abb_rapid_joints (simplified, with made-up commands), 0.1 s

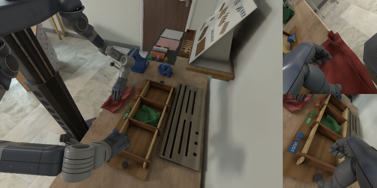R joints 55 79 -87 72 112 -74 -69, 520 -244 168, 0 0 -100, 17 99 0, 69, tips 15 5 124, 21 89 125, 4 89 125, -13 90 122, -27 88 109. L joints 77 36 -99 103 70 -82 -71, 331 128 27, 0 0 -100, 14 99 0, 61, tips 15 -9 125, 21 -85 125, 4 -85 125, -12 -86 121, -28 -88 109. Torso joints 694. Base. Camera 684 -404 720, -23 64 -74, 94 35 1
T_ROB_R: MoveAbsJ [55.3,78.7,-86.8,72.3,112.2,-73.8,-68.5], v10, fine, tool0;
T_ROB_R: g_MoveTo 69.1;
T_ROB_R: Set_thumb [14.6,5.0,124.4];
T_ROB_R: Set_index [21.1,89.0,125.4];
T_ROB_R: Set_middle [3.8,89.1,125.4];
T_ROB_R: Set_ring [-13.0,89.7,121.9];
T_ROB_R: Set_little [-26.5,87.9,109.5];
T_ROB_L: MoveAbsJ [76.7,36.1,-99.4,102.5,70.3,-81.6,-70.8], v10, fine, tool0;
T_ROB_L: g_MoveTo 61.4;
T_ROB_L: Set_thumb [15.2,-8.8,124.9];
T_ROB_L: Set_index [20.9,-85.1,125.3];
T_ROB_L: Set_middle [3.6,-85.4,125.3];
T_ROB_L: Set_ring [-12.2,-86.0,121.5];
T_ROB_L: Set_little [-27.6,-88.3,109.0];
Set_torso [694.4];
Set_base [0.0,0.0,0.0];

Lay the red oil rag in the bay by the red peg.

T_ROB_R: Set_thumb [14.7,5.4,124.3];
T_ROB_R: Set_index [21.0,89.3,125.3];
T_ROB_R: Set_middle [3.9,88.4,125.4];
T_ROB_R: Set_ring [-12.9,89.0,121.9];
T_ROB_R: Set_little [-27.3,91.5,108.1];
T_ROB_L: MoveAbsJ [76.8,36.0,-99.6,102.2,70.2,-81.5,-71.0], v20, fine, tool0;
T_ROB_L: g_MoveTo 61.8;
T_ROB_L: Set_thumb [15.3,-8.5,124.9];
T_ROB_L: Set_index [20.8,-85.3,125.3];
T_ROB_L: Set_ring [-12.2,-85.8,121.5];
T_ROB_L: Set_little [-27.7,-88.7,109.0];
Set_base [-0.2,0.0,0.0];
